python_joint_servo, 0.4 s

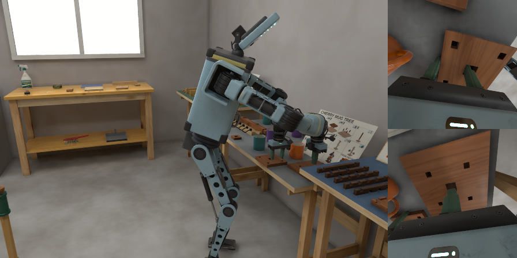R joints 82 17 -91 72 69 -75 28, 511 -83 62, 0 1 -100, 51 -86 0, 0. L joints 79 17 -108 101 57 -72 34, 324 35 14, 0 0 -100, -86 -51 0, 54. Torso joints 477. Base. Camera 180 -1663 706, -20 93 -29, 98 21 0
right.servo_j([1.427, 0.297, -1.585, 1.265, 1.206, -1.308, 0.488])
right.gripper.move(0.000)
left.servo_j([1.372, 0.298, -1.889, 1.763, 0.992, -1.254, 0.601])
left.gripper.move(0.054)
torso.move(0.477)
base.move(0.000, 0.000, 0.000)

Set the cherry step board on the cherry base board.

right.servo_j([1.398, 0.275, -1.591, 1.215, 1.189, -1.277, 0.471])
left.servo_j([1.414, 0.314, -1.868, 1.828, 1.026, -1.296, 0.620])
left.gripper.move(0.044)
